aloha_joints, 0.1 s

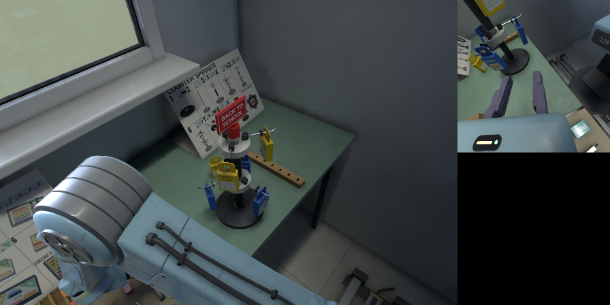R joints -21 49 4 108 -82 113 -48, 446 26 160, -33 -90 -27, -93 36 -6, 36. Torso joints 465. Base. Camera 128 137 738, 53 -50 -69, -73 -68 -8
[-0.368, 0.853, 0.068, 1.888, -1.435, 1.972, -0.839, 0.50, 0.465, 0.000, 0.000, 0.000]

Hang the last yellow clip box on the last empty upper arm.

[-0.311, 0.911, -0.021, 1.738, -1.483, 2.009, -0.970, 0.50, 0.466, 0.000, 0.000, 0.000]
